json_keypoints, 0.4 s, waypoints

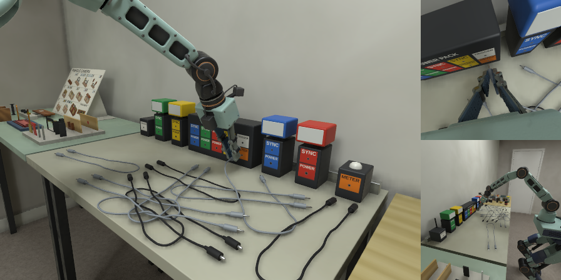R 728 -96 56, 48 0 -87, 1 -100 0, 11. Base. Camera 115 -565 312, 71 65 -27, 68 -74 2
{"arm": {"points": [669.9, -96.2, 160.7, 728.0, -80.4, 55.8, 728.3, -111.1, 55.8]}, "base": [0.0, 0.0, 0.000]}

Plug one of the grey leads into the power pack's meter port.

{"arm": {"points": [679.6, -97.1, 161.1, 737.7, -86.5, 56.2, 737.9, -106.5, 56.2]}, "base": [-0.1, -0.1, 0.000]}
